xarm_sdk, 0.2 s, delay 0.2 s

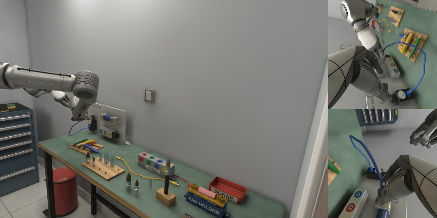R 643 -82 179, 75 1 -66, -1 100 0, 0, tips 18 38 121, 19 61 123, 7 48 68, -11 46 60. L 583 80 244, 64 3 -77, -4 100 0, 13, tips 16 -29 122, 18 -71 123, 7 -47 80, -10 -44 71. Base. Camera -74 -1258 567, 78 58 -22, 61 -79 6
right.set_servo_cartesian([642.7, -82.3, 178.6, 179.6, 49.0, -179.9])
right.set_gripper_position(1)
right.move_thumb(17.8, 38.4, 121.2)
right.move_index(19.1, 61.3, 122.7)
right.move_middle(7.2, 48.3, 68.0)
right.move_ring(-10.9, 46.2, 60.3)
left.set_servo_cartesian([582.6, 79.6, 243.8, -180.0, 39.9, -177.7])
left.set_gripper_position(109)
left.move_thumb(16.2, -29.5, 122.2)
left.move_index(18.1, -71.3, 123.3)
left.move_middle(7.0, -46.7, 80.0)
left.move_ring(-10.4, -43.7, 71.4)
base.move(0.0, 0.0, 0.0)

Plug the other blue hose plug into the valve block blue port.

right.set_servo_cartesian([643.7, -76.3, 180.1, 179.5, 49.5, -178.9])
right.set_gripper_position(0)
right.move_thumb(18.8, 49.4, 117.1)
right.move_index(21.1, 52.4, 118.9)
right.move_middle(7.1, 49.3, 67.0)
right.move_ring(-10.9, 47.2, 59.3)
left.set_servo_cartesian([582.7, 79.2, 244.0, -180.0, 39.9, -177.7])
left.set_gripper_position(110)
left.move_thumb(15.9, -29.7, 122.2)
left.move_index(17.9, -71.2, 123.1)
left.move_middle(7.0, -47.2, 79.7)
left.move_ring(-10.4, -43.9, 70.7)
base.move(0.1, 0.0, 0.0)
